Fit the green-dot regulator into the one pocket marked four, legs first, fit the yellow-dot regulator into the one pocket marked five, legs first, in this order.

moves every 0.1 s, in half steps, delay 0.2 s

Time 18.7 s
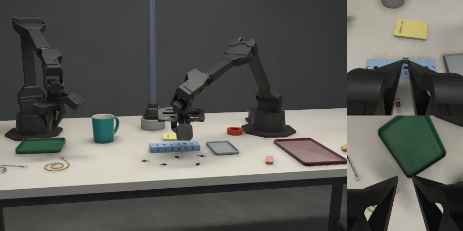C514 R397594569486598512533493594025 L503598580488574566599501517009

hold
hold
L499494497501498503500
hold
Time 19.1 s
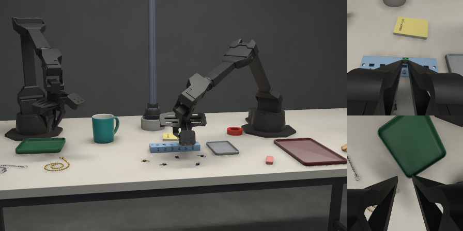C514 R397594569486598512533493594025 L504600579486572568598500520009

hold
L496498491502498504500
L494504487505498508500
L495508485505500508500
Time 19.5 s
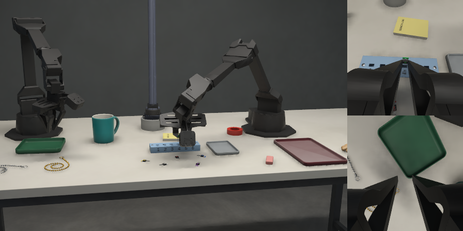C514 R397594569486598512533493594025 L504601579486572568598500520009

L494506482505500508500
L495500485
hold
hold
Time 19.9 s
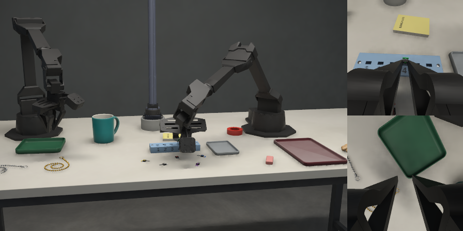C514 R397594569486598512533493594025 L504604579485569571598500520009

hold
L494486491
L494488491499500506500
L494492491
L495492490500500507500
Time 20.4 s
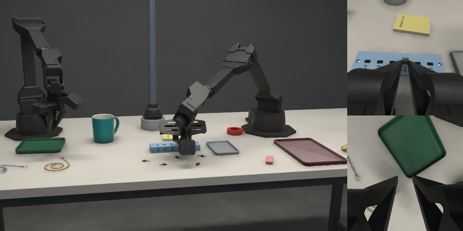C514 R397594569486598512533493594025 L504605579485568572598500520009

L495492490
L496490491501500506500
L500492496502498504500
L504494498505498503500
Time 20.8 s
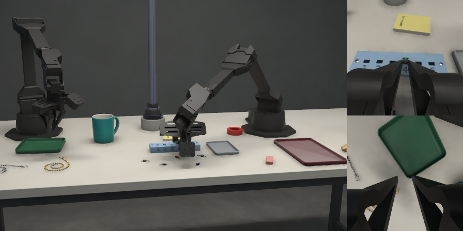C514 R397594569486598512533493594025 L504606579485567573598500520009

L506494499
hold
L503494499
hold
